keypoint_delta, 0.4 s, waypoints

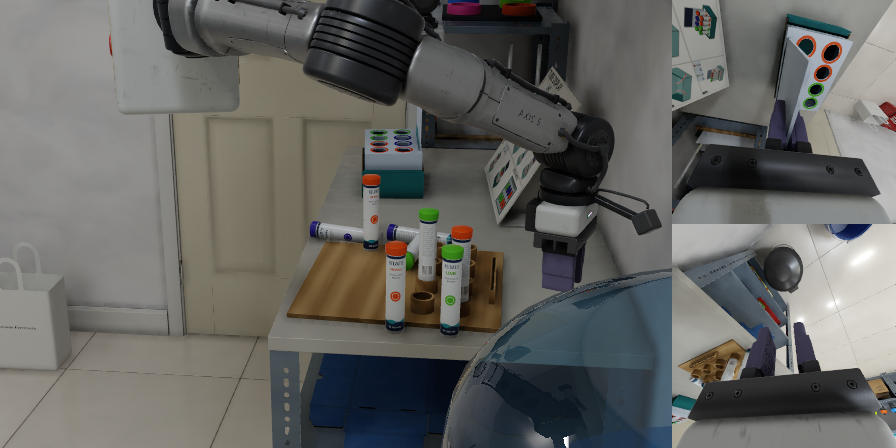R 283 458 1083, 1 100 0, -48 0 -87, 26. L 191 390 2103, 0 100 6, -100 0 3, 3. Base. Camera 1528, 0 34 94, 100 0 0

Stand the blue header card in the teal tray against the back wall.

R501500501498501499498500499 L495514503495499503504499502 B500500500
